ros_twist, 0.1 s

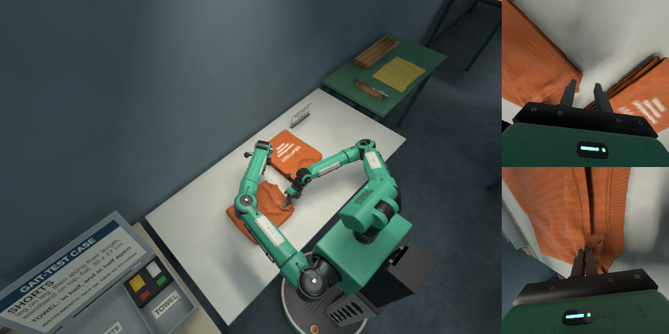R 465 -57 836, -1 67 -75, -4 -75 -66, 3. L 681 -89 929, 0 0 -100, 57 -82 0, 35. Base. Camera 47 514 2240, 44 -36 -82, -67 -74 -4

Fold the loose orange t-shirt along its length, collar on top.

right_twist: {linear: {x: -0.006, y: -0.033, z: 0.001}, angular: {x: 0.00, y: 0.00, z: 0.00}}
right_gripper: {position: 0.006}
left_twist: {linear: {x: 0.000, y: 0.000, z: 0.000}, angular: {x: 0.00, y: 0.00, z: 0.00}}
left_gripper: {position: 0.035}
cmd_vel: {linear: {x: 0.000, y: 0.000}, angular: {z: 0.00}}
